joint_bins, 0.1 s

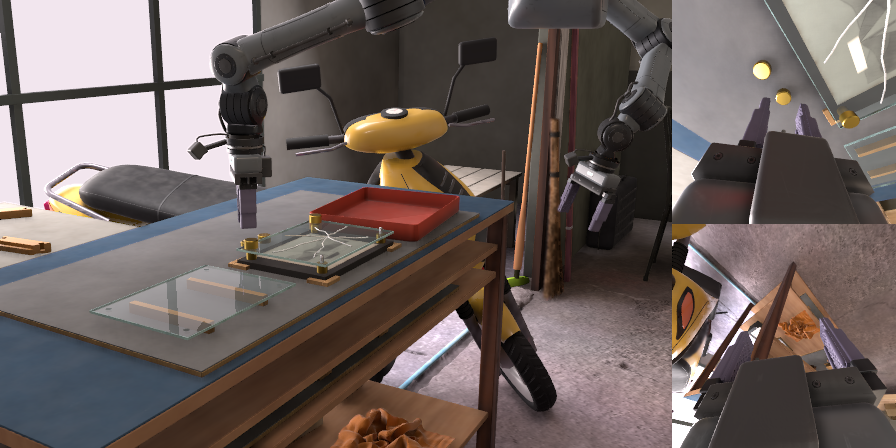R joints -55 26 -61 108 60 -26 142, -67 -121 832, 30 0 -95, -73 65 -23, 94. L joints 54 59 -71 65 -71 -11 -54, 477 513 927, 0 0 -100, -57 82 0, 38. Torso joints 578. Base. Camera -167 1670 1260, 36 -90 -25, -93 -37 0

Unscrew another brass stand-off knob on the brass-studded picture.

128 128 128 128 128 128 128 255 132 133 123 129 128 133 87 103 128 128 128 128
